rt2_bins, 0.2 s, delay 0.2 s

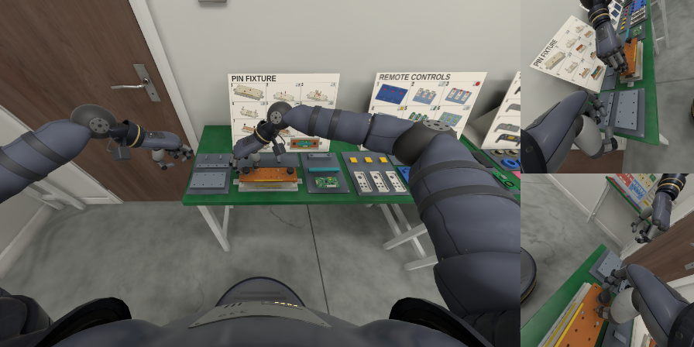R 510 47 879, 0 0 -100, -11 99 0, 31, tips 15 24 124, 24 69 125, 7 69 125, -10 40 66, -21 39 60. L 493 261 925, 0 0 -100, -58 81 -1, 11, tips 18 -28 106, 17 -66 108, 7 -43 74, -10 -40 66, -21 -39 59. Base. Head 0 52. Camera 126 0 1347, 62 0 -79, 0 -100 0

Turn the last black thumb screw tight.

0 128 128 128 128 129 212 175 128 128 128 128 128 128 128 128 128 128 128 128 128 128 128 128 128 128 128 128 128 224 128 128 128 128 128 128 128 128 128 128 128 128 128 128 128 128 128 128 128 128
